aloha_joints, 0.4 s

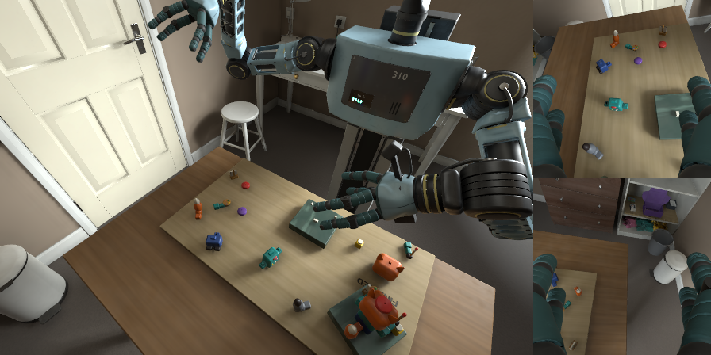R joints 15 69 46 128 -107 100 -79, 415 -428 466, 86 -8 -51, 3 -98 19, 112, tips 19 -66 131, 19 66 131, -19 66 131, -19 -66 131. L joints 45 32 -24 106 -89 84 -137, 484 57 288, 10 -83 -55, -98 2 -20, 112, tips 19 66 131, 19 -66 131, -19 -66 131, -19 66 131. Torso joints 674. Base. Camera 814 119 650, -58 -41 -71, -58 81 1
[0.778, 0.563, -0.420, 1.852, -1.550, 1.468, -2.390, 1.00, 0.019, 0.066, 0.131, 0.019, -0.066, 0.131, -0.019, -0.066, 0.131, -0.019, 0.066, 0.131, 0.253, 1.204, 0.795, 2.232, -1.859, 1.742, -1.373, 1.00, 0.019, -0.066, 0.131, 0.019, 0.066, 0.131, -0.019, 0.066, 0.131, -0.019, -0.066, 0.131, 0.674, 0.000, 0.000, 0.000]

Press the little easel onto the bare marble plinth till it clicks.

[0.781, 0.560, -0.423, 1.846, -1.552, 1.467, -2.392, 1.00, 0.019, 0.066, 0.131, 0.019, -0.066, 0.131, -0.019, -0.066, 0.131, -0.019, 0.066, 0.131, 0.251, 1.204, 0.792, 2.229, -1.862, 1.738, -1.376, 1.00, 0.019, -0.066, 0.131, 0.019, 0.066, 0.131, -0.019, 0.066, 0.131, -0.019, -0.066, 0.131, 0.673, 0.000, 0.000, 0.000]
